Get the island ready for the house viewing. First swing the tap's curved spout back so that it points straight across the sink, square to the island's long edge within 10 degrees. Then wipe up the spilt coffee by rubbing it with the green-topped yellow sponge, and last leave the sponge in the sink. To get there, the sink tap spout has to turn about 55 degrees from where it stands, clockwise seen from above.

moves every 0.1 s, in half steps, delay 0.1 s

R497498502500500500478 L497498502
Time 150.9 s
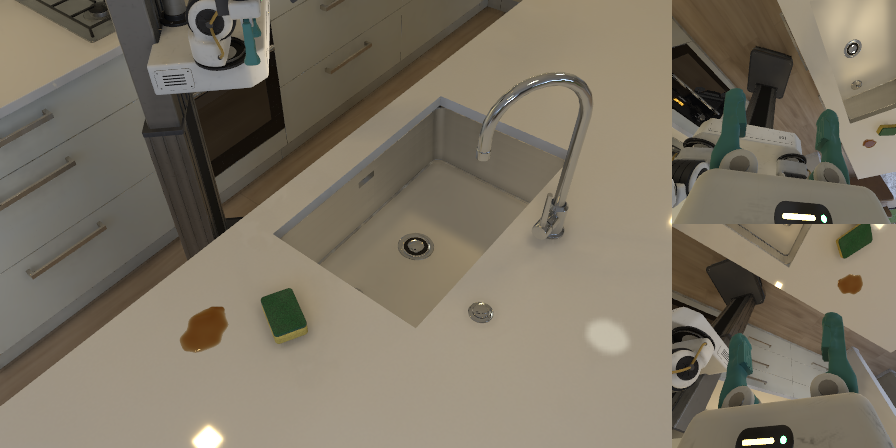C547 R456638480500600500507500400072e470612553 L521642603500600500506500400072e465612654

R508502502499502496500
R526508499499504491500
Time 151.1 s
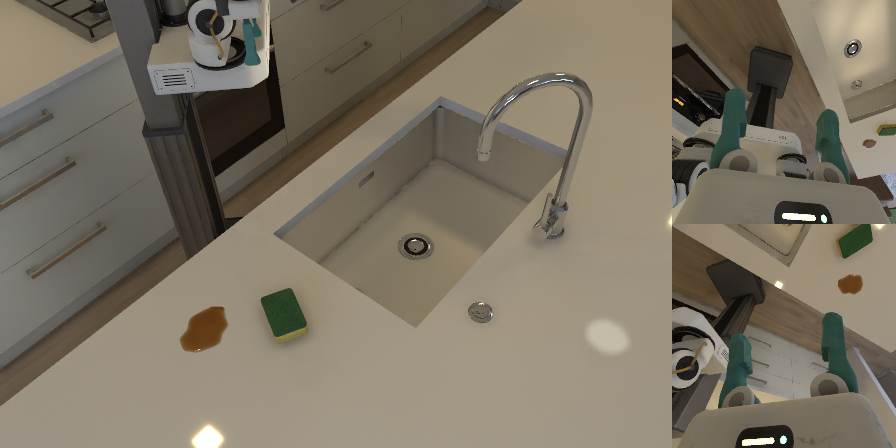C547 R457639480501600500506500400072e470612554 L521642602500600500506500400072e465612653

R550514495499506484500
R571522490497508475500
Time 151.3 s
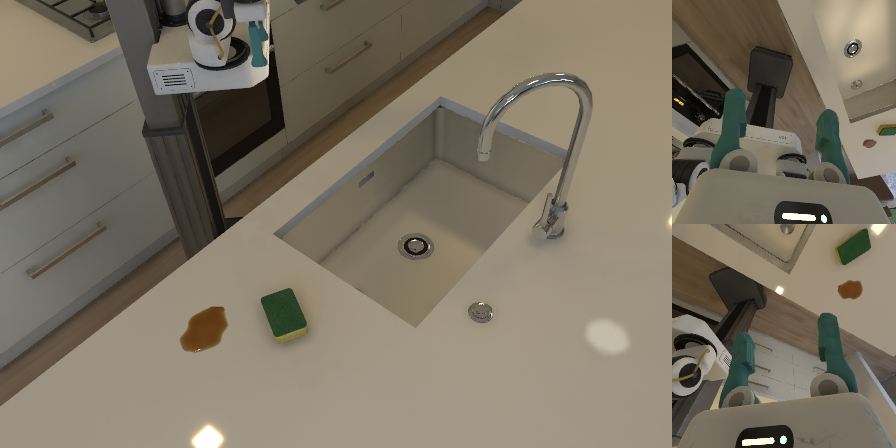C547 R460640479504600500505500400054e470613554 L521642602500600500506500400072e465612653

R587526488497508471500
R594528488497510468500
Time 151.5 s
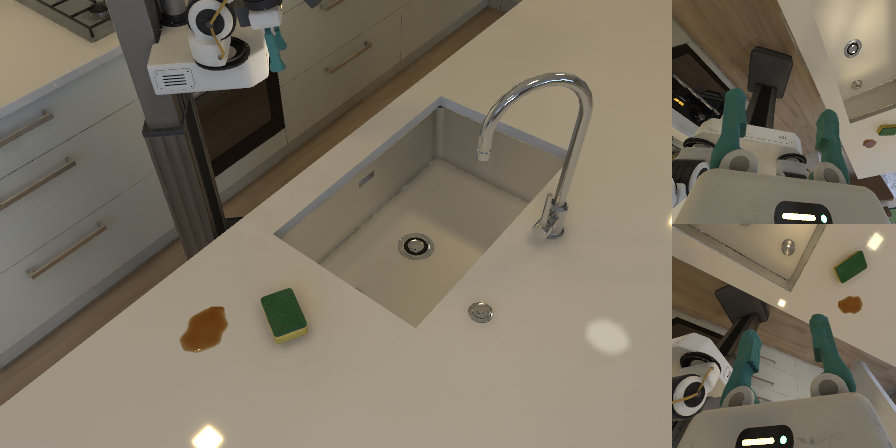C547 R471643477516599498501498400050e471614554 L521642602500600500506500400072e465613653

R599530488496512466500
R601530488495512465500
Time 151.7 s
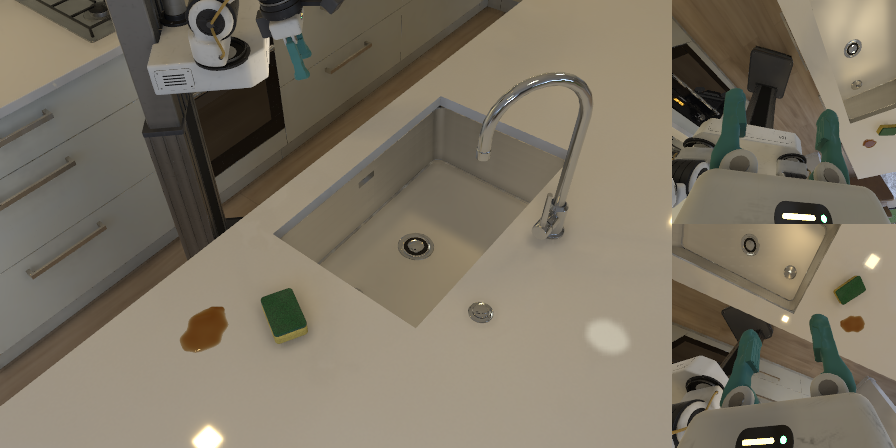C547 R479646476524597497497497400050e472614554 L521642602500600500506500400072e465612653

R603530487495512465500
R600528486495512465500
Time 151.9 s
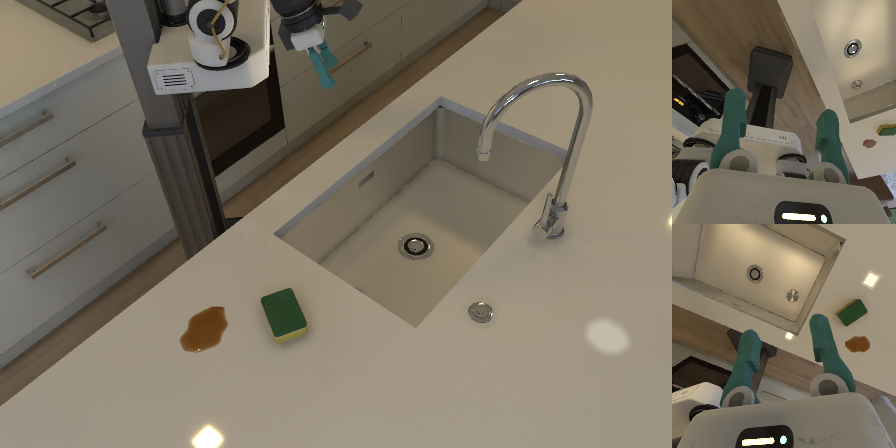C547 R490649474536593494493496400050e473615555 L521642602500600500506500400072e465612654

R600528486495512465500
R600528486495512465500
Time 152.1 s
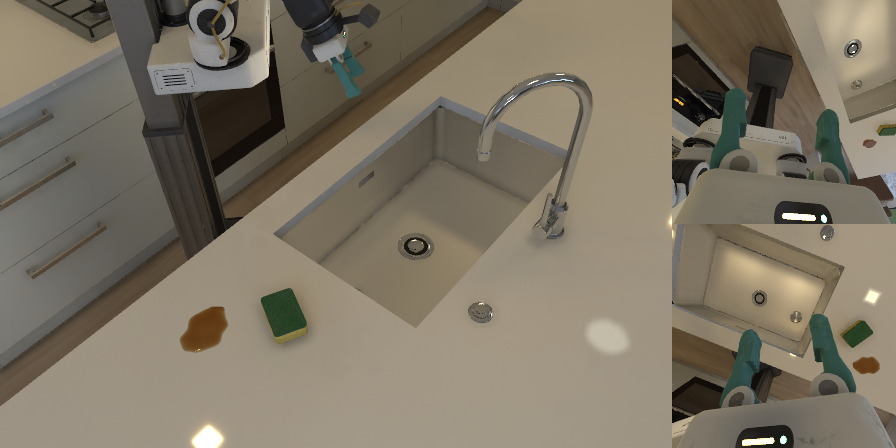C547 R501653472546588491488496401050e474617555 L521642602500600500506500400072e465612654

R600528486495512465500
R600528486495512465500
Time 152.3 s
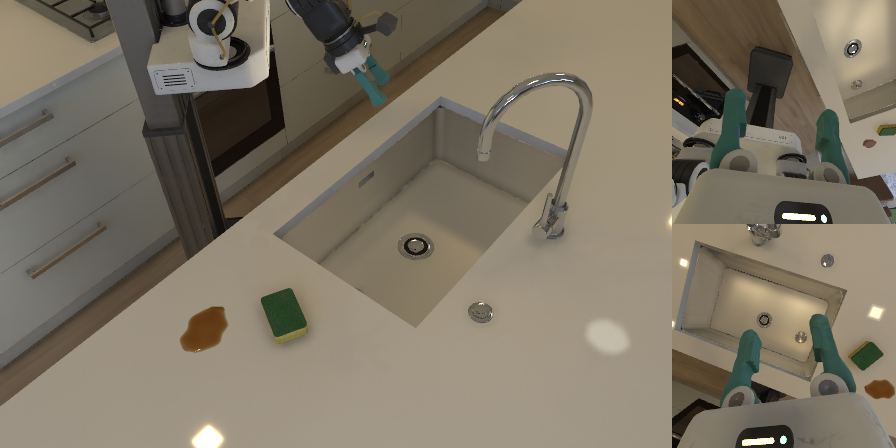C547 R515657470559580486482496402050e476619556 L521642602500600500506500400072e465612654

R597528486495512465500
R597528486496510466500
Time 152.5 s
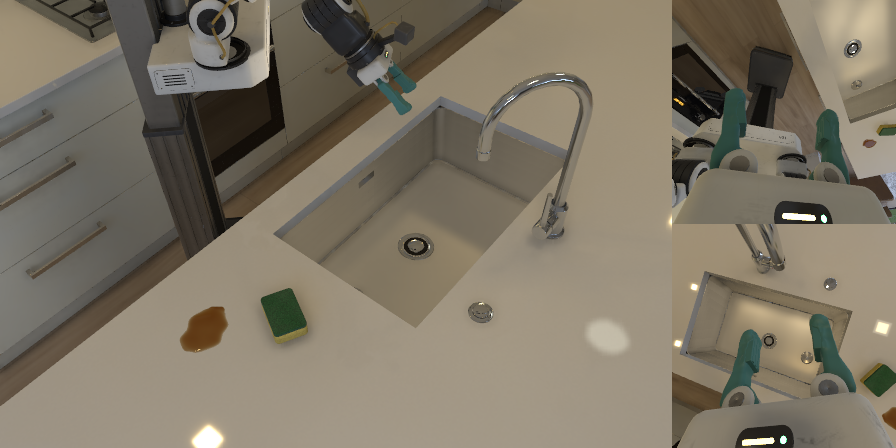C547 R526660468567572483478498403050e478622555 L521642602500600500506500400072e465612654

R589530487496508473500
R576530486497508478500
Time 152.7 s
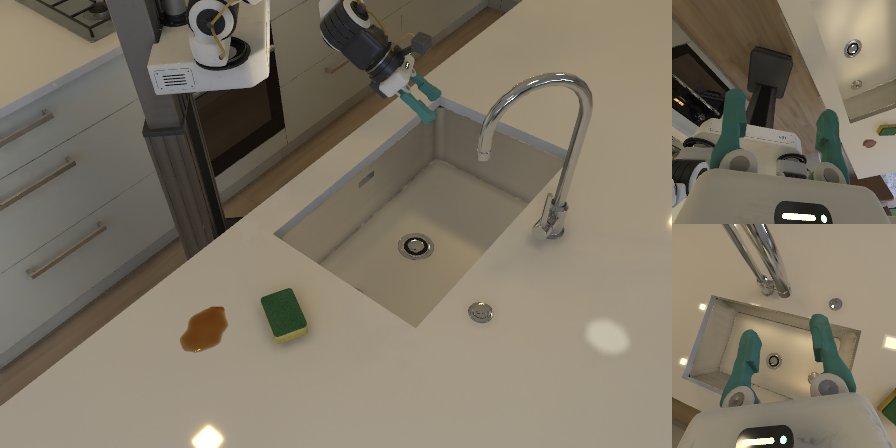C547 R533663467573566481475499403050e479623554 L521642603500600500506500400072e465612654

R567528488497506485500
R558528489498504490500
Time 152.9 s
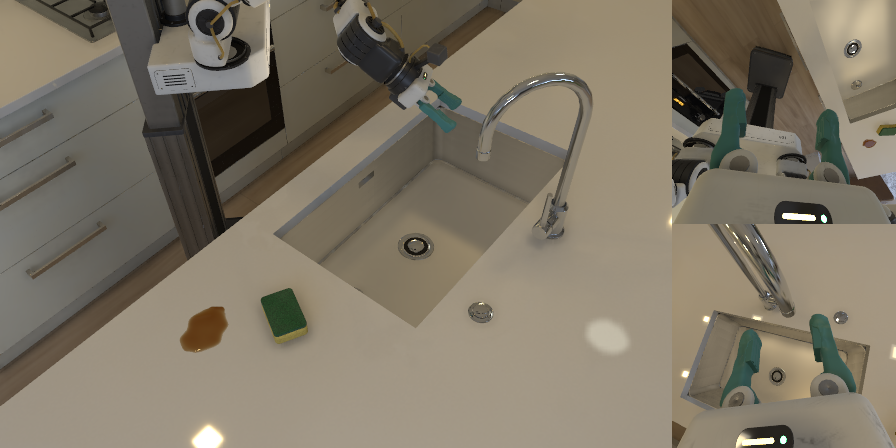C547 R543667464576561478472500404050e482628551 L521642602500600500506500400072e464612654

R554530490497502492500
R551532489498502494463
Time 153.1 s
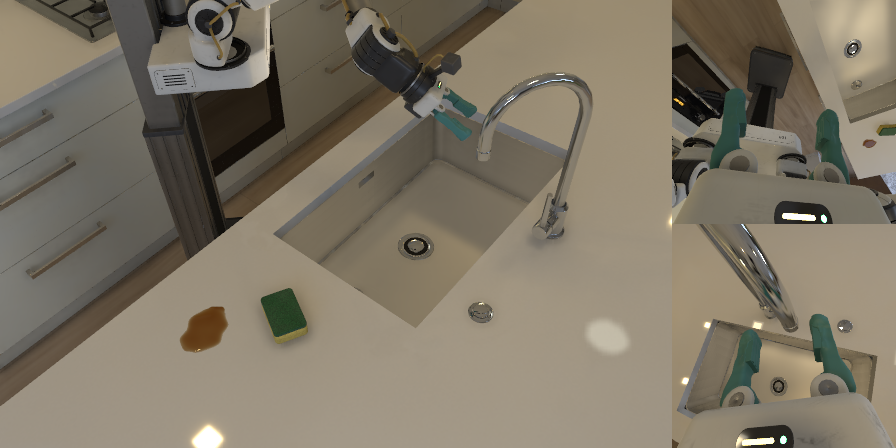C547 R548670463578559477472500404050e482630550 L521642602500600500506500400072e464612654

R542530490
R531522493
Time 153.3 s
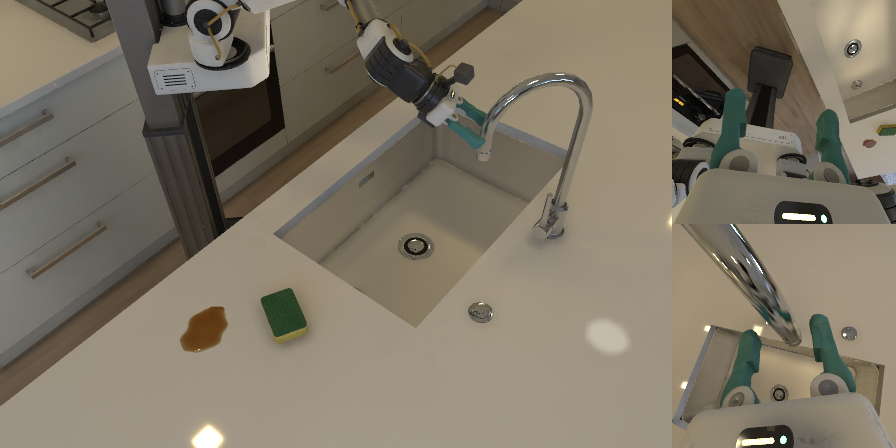C547 R553674462578558477471500404050e484633548 L521642602500600500506500400072e464612654

R519512496
R506504498
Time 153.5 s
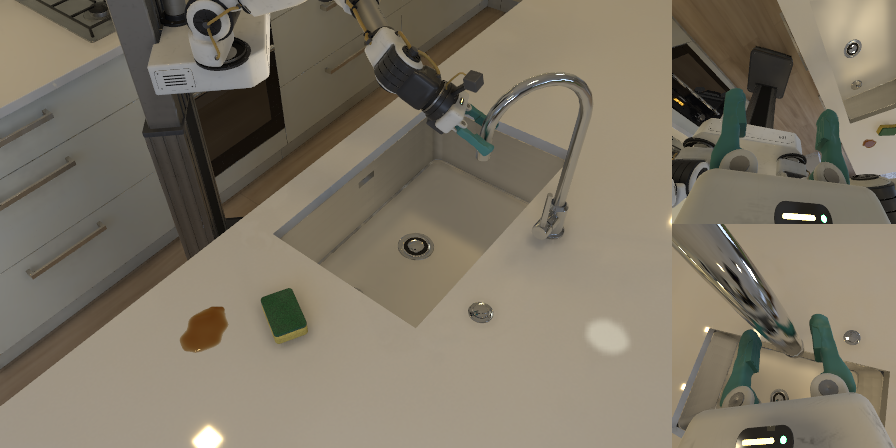C547 R557676461578557476471500404036e484637545 L521642602500600500506500400072e464612654

hold
hold
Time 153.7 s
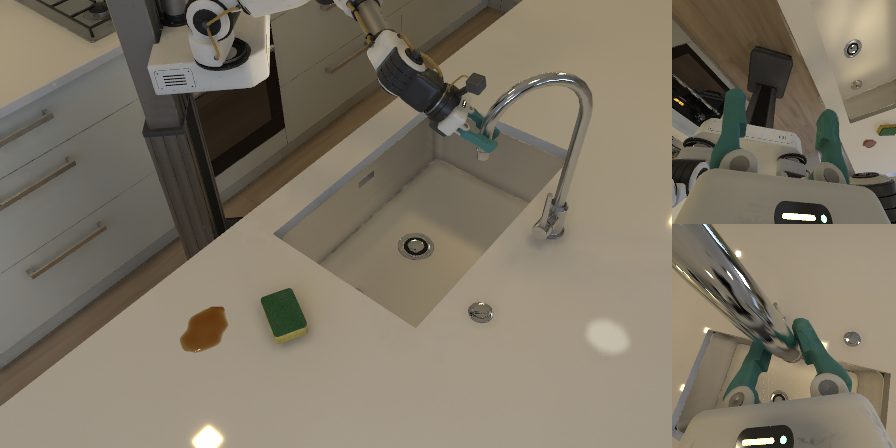C547 R557677460578557476471500404018e484637545 L521642602500600500506500400072e464612654

hold
hold
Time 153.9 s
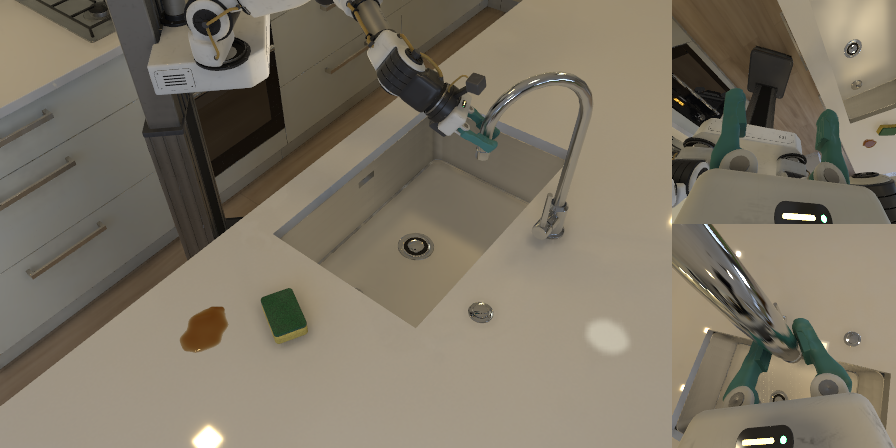C547 R557677460578557476471500404018e484637545 L521642602500600500506500400072e464612654

R498496504500500500490
hold
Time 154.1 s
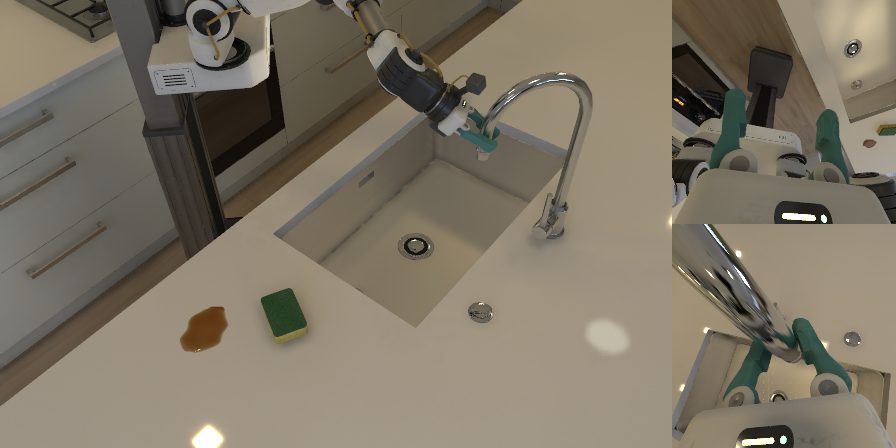C547 R557677460578557476471500404018e484637545 L521642602500600500506500400072e464612654

R496496515
R491496533500502500500e506496533
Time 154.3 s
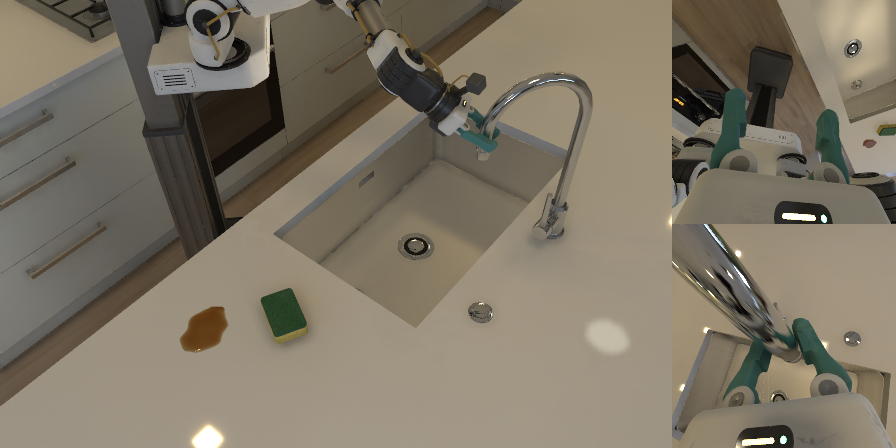C547 R557677461578557476471500404018e485637545 L521642602500600500506500400072e464612654

R491496550
R492496562500502500500
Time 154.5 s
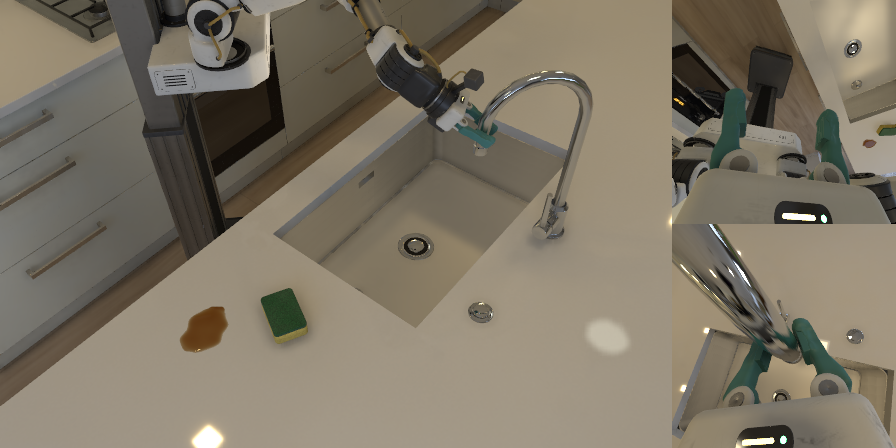C547 R557677465578557475470500405017e485636548 L521642602500600500506500400072e464612654

R495496559500502500500
R497496548
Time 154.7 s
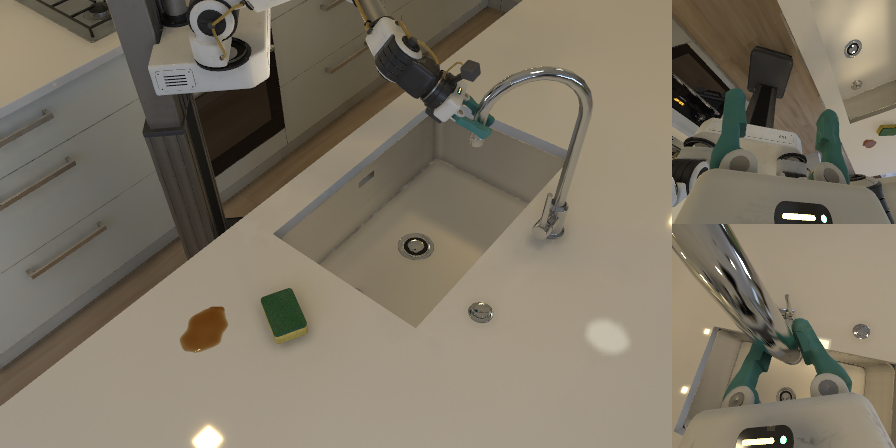C547 R556677472577557473468500405017e485633558 L521642603500600500506500400072e464612654

R500496549500500500504
R503496561502502499500
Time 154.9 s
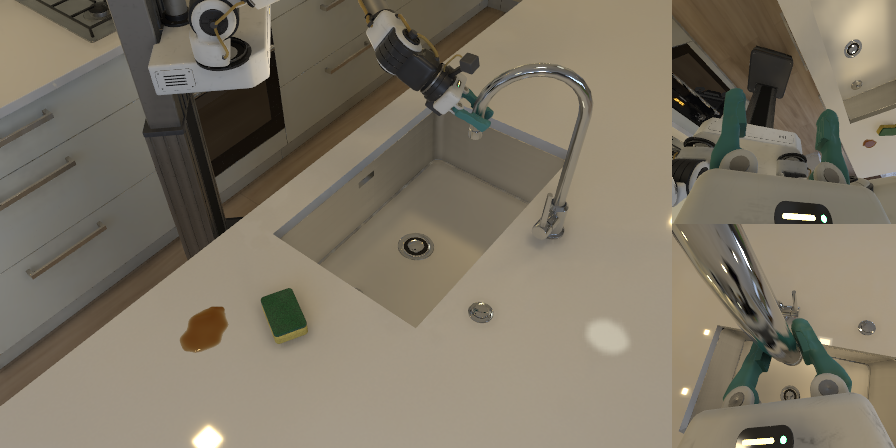C547 R557677475577557473467499405016e485633560 L521642602500600500506500400072e464612654

R510496574502502499506
R515496582500502500504e492500559
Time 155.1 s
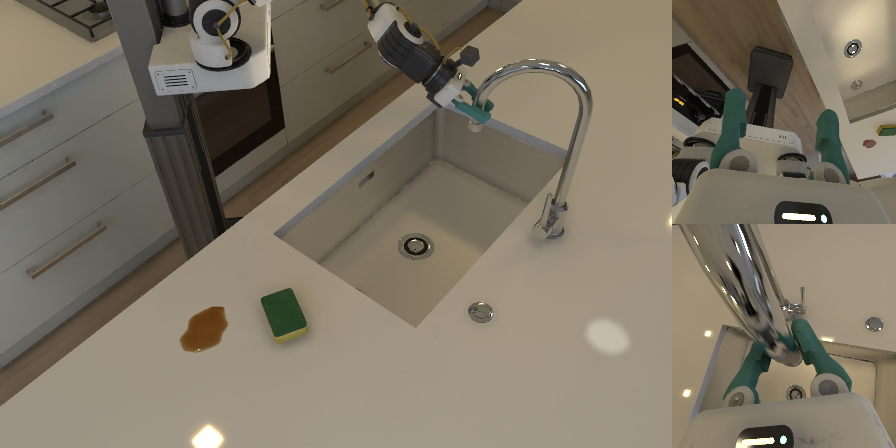C547 R558677482577557472466500406016e484631565 L522642602500600500506500400072e464612654

R521496576500504500500
R519496560
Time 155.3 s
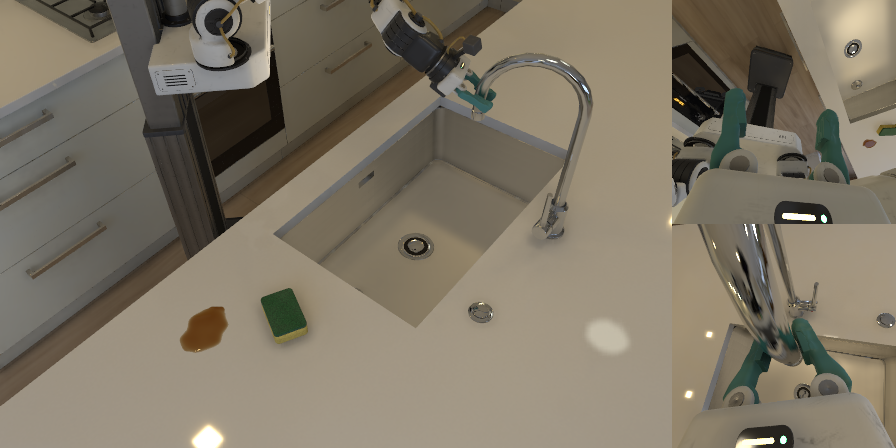C547 R561677490577557471464500407017e483631571 L521642602500600500506500400072e464612654

R520496550500500500500
R517496542500500500500
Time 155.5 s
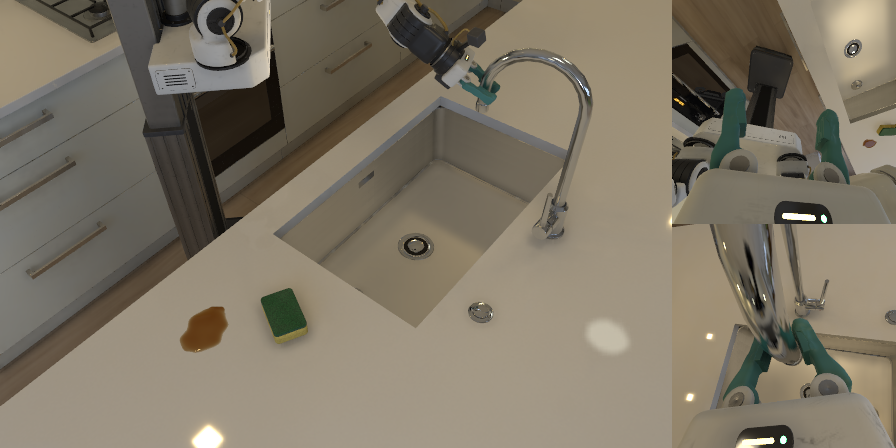C547 R563677495576557470463500407017e482631575 L521642602500600500506500400072e464612654

R516496537500500500500
R514496534500500500533
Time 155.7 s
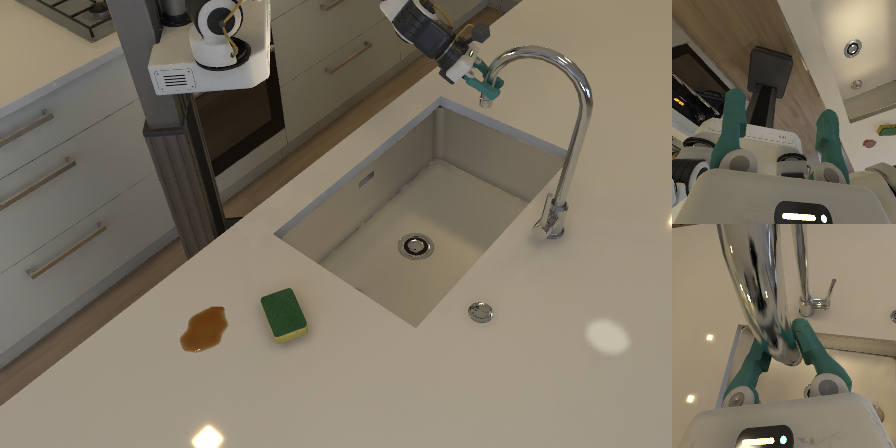C547 R566677498576557469462500408016e482631578 L521642602500600500506500400072e464612654

R507496527
R498494518
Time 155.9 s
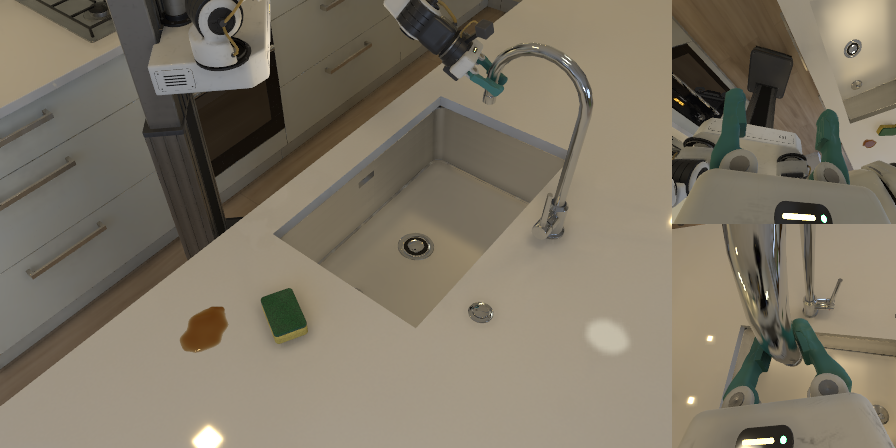C547 R568677501576557468461500408016e481631579 L521642602500600500506500400072e464612654

hold
hold
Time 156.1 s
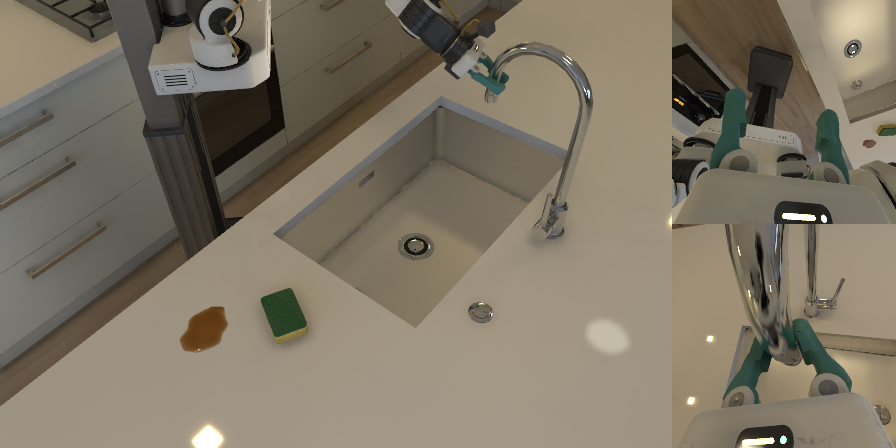C547 R568676502576557469462500408030e481631580 L521642602500600500506500400072e464612654

hold
hold
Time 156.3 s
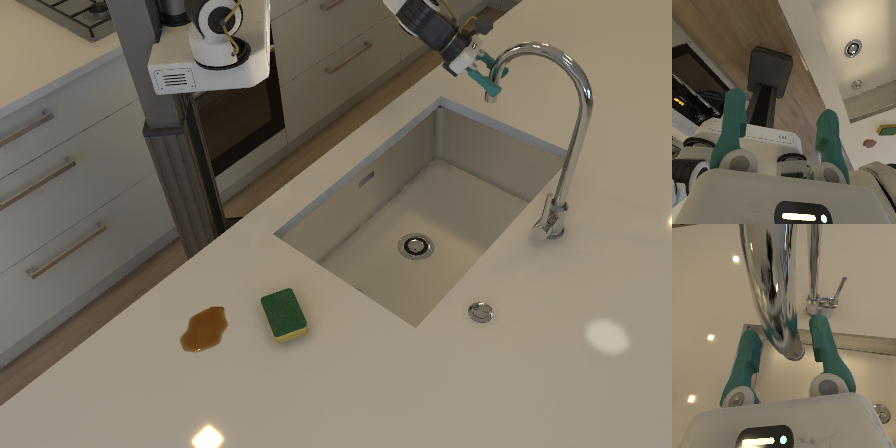C547 R567676503576557469462500407049e481631580 L521642603500600500506500400072e464612654

hold
R499500498 L498500501
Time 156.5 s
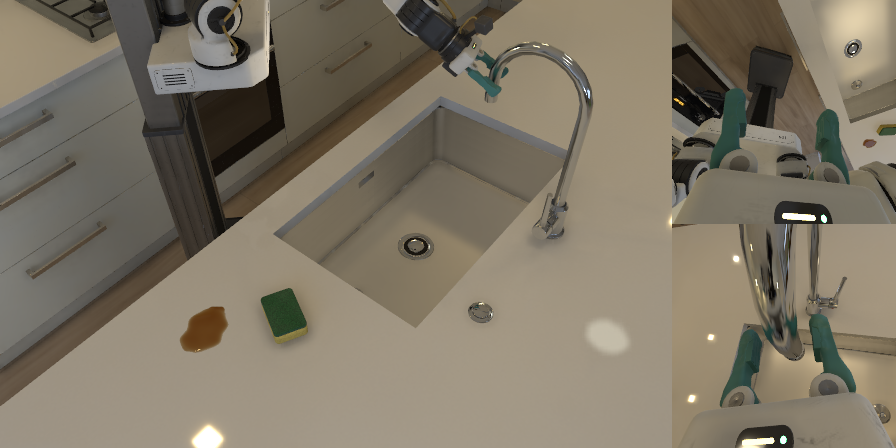C547 R567676502576557469462500407049e481631580 L521642603500600500506500400072e464612654

hold
L495498503
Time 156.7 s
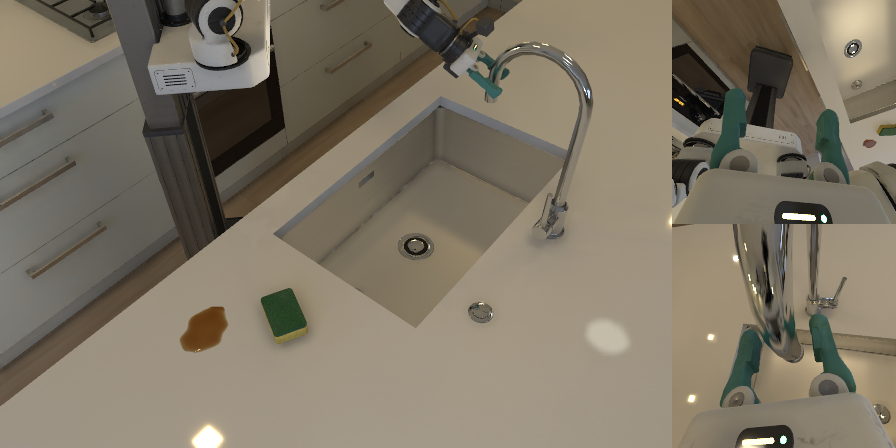C547 R568676502576557469462500407049e481631580 L521642603500600500506500400072e464612654

hold
hold
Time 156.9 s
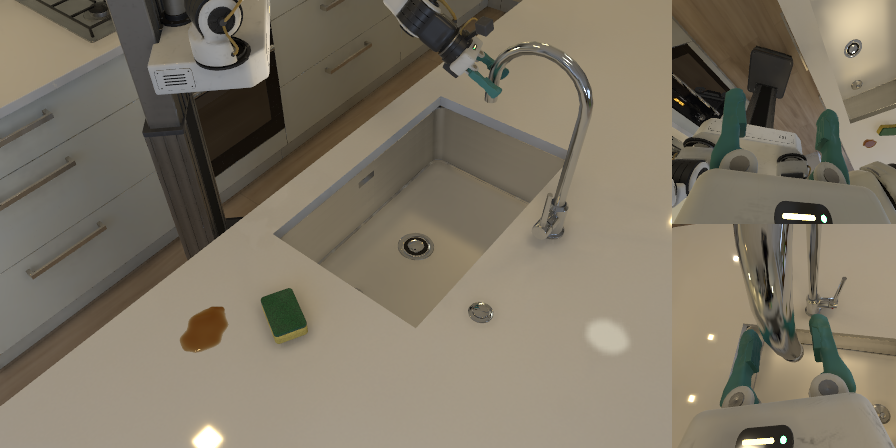C547 R568676502576557469462500407049e481631580 L521642603500600500506500400072e464612654

hold
hold
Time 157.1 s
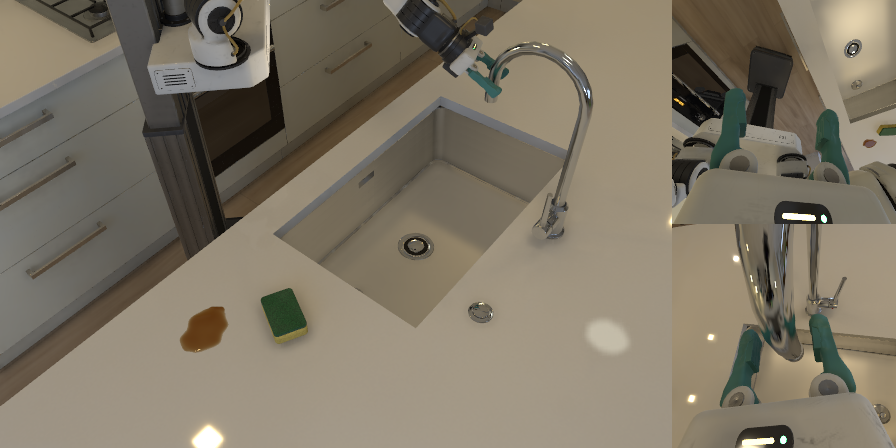C547 R568676502576557469462500407049e481631580 L521642603500600500506500400072e464612654

R495496503
R495494503
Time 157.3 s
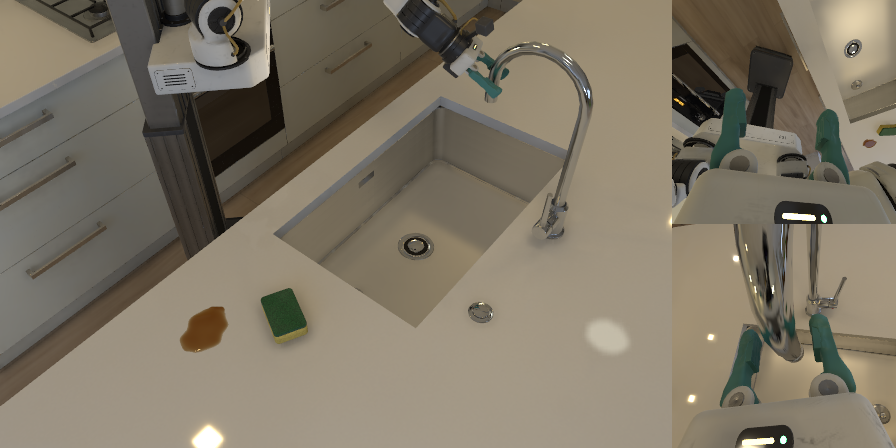C547 R568676502576557469462500407049e481631580 L521642603500600500506500400072e464612654

hold
hold
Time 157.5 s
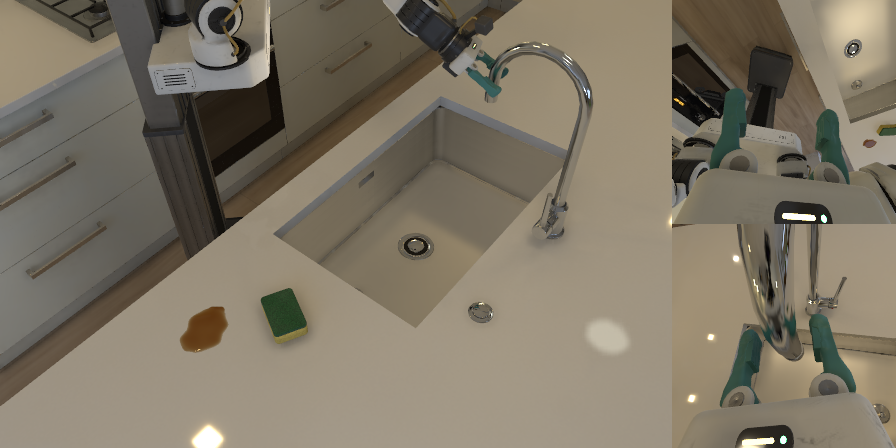C547 R567676502576557469462500407049e481631580 L521642603500600500506500400072e464612654

hold
R483488507
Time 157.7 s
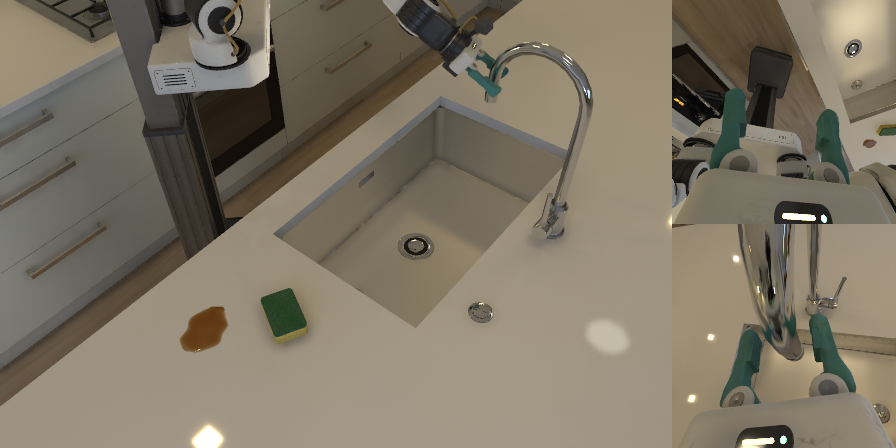C547 R567676502576557469462500407049e481631580 L521642603500600500506500400072e464612654

R465474512
R448460519
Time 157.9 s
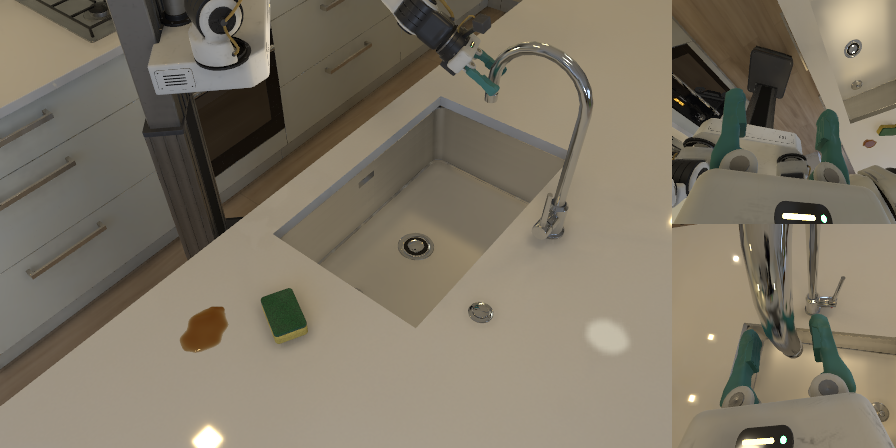C547 R564674503576557469462500407049e479628582 L521642603500600500506500400072e464612654

R436458520501502502523e464466532
R429472506503504505500e468472524
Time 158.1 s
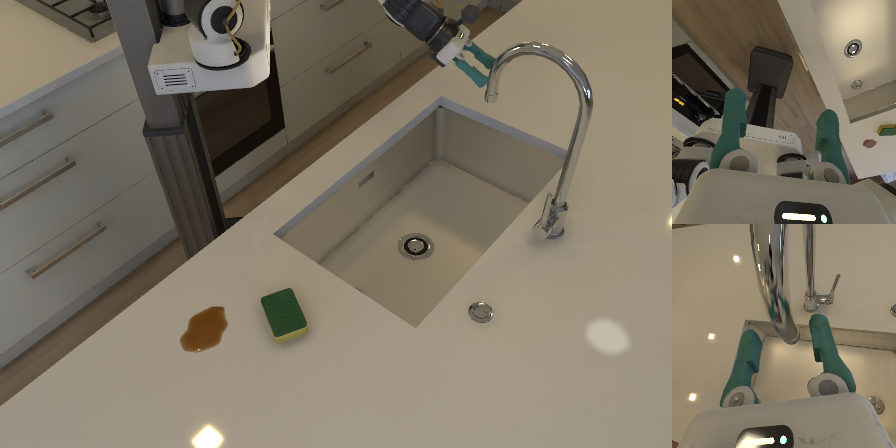C547 R560670505576557469462500408049e477626583 L521642603500600500506500400072e464612654

R428492484505508507500
R430518459507512510500
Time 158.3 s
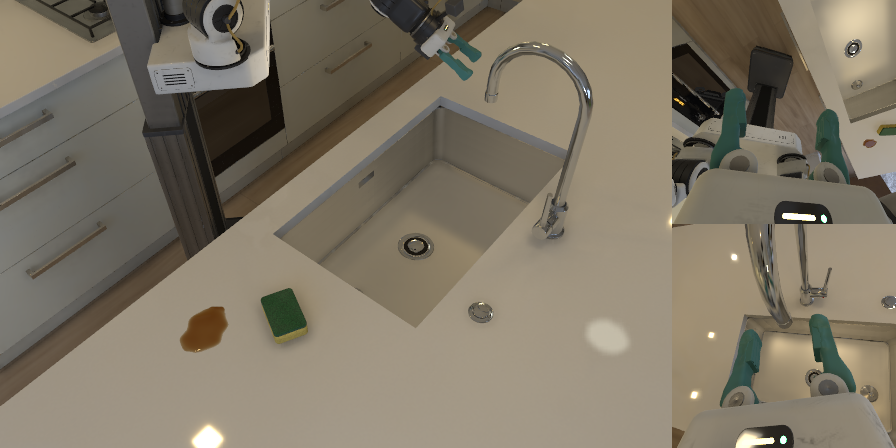C547 R552668505574559468460501408049e473622586 L521642603500600500506500400072e464612654

R429534440509516513500
R429544433511518512500
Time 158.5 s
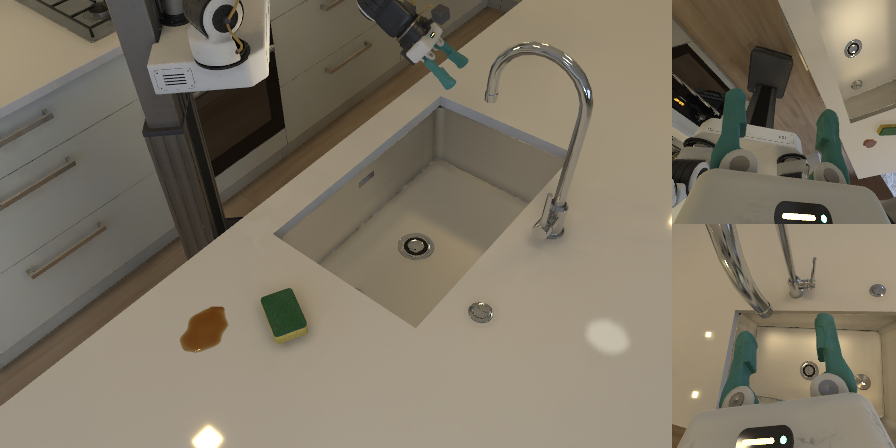C547 R543672498569564466454502411072e472621584 L521642603500600500506500400072e464612654

R428546431511518512500
R428544431510518515500e526514460
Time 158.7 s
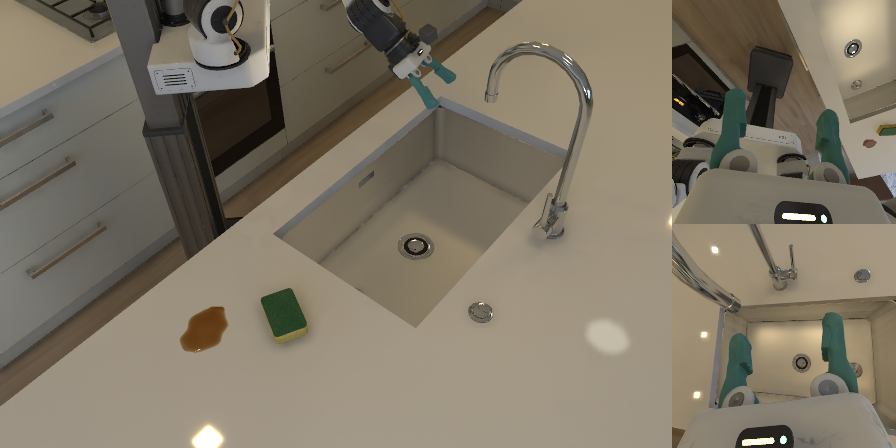C547 R537676493566567464450503414072e473621582 L521642603500600500506500400072e464612654

R427544434510518515500e526518457
R427544434509518513500e526518453
